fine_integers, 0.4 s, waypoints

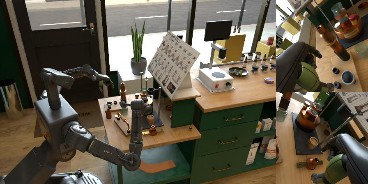R 472 -224 183, 14 10 -98, 80 57 17, 40, tips 15 9 124, 15 85 125, 6 43 74, -10 40 66, -22 40 60. L 468 216 185, 17 -3 -99, -97 18 -17, 48, tips 15 -4 124, 15 -90 126, 7 -44 74, -10 -40 66, -22 -40 59. Base. Camera -263 -1205 1074, 50 70 -50, 81 -59 -1
47168,-22386,18288,14037,27113,2368,4035,1459,881,12431,1462,8494,12544,622,4340,7404,-976,4009,6592,-2178,3960,5952,46825,21638,18525,-19396,23212,-1989,4811,1527,-387,12438,1505,-9004,12572,655,-4393,7407,-1025,-4036,6602,-2174,-3954,5931,0,0,0

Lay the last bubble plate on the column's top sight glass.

47178,-22507,18259,14034,27113,2356,4053,1464,816,12433,1464,8476,12544,623,4340,7414,-980,4003,6545,-2164,3961,5959,46808,21491,18576,-19384,23206,-1956,4768,1536,-328,12436,1506,-9041,12568,656,-4395,7417,-1029,-4027,6592,-2123,-3958,5911,-686,3072,-527
